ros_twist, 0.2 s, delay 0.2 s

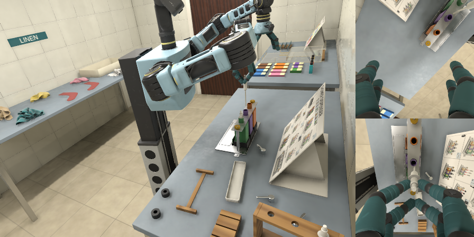R 347 90 324, 0 -1 -100, 97 -23 0, 7, tips 18 -12 131, 19 11 130, -19 6 128, -19 -6 128. L 438 289 401, 0 0 -100, -93 -36 0, 112, tips 19 66 131, 19 -67 131, -19 -66 131, -19 66 131. Base. Camera 365 -917 686, -30 84 -46, 95 25 -17

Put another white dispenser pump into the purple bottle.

right_twist: {linear: {x: 0.005, y: -0.003, z: 0.000}, angular: {x: 0.02, y: 0.00, z: 0.03}}
right_gripper: {position: 0.000}
right_thumb: {thumb_x: 0.000, thumb_y: 0.000, thumb_z: 0.000}
right_index: {index_x: 0.000, index_y: 0.000, index_z: 0.000}
right_middle: {middle_x: 0.000, middle_y: 0.000, middle_z: 0.000}
right_ring: {ring_x: 0.000, ring_y: 0.000, ring_z: 0.000}
left_twist: {linear: {x: 0.000, y: -0.003, z: 0.001}, angular: {x: 0.00, y: 0.00, z: 0.00}}
left_gripper: {position: 0.111}
left_thumb: {thumb_x: 0.000, thumb_y: 0.000, thumb_z: 0.000}
left_index: {index_x: 0.000, index_y: 0.000, index_z: 0.000}
left_middle: {middle_x: 0.000, middle_y: 0.000, middle_z: 0.000}
left_ring: {ring_x: 0.000, ring_y: 0.000, ring_z: 0.000}
cmd_vel: {linear: {x: 0.000, y: 0.000}, angular: {z: 0.00}}
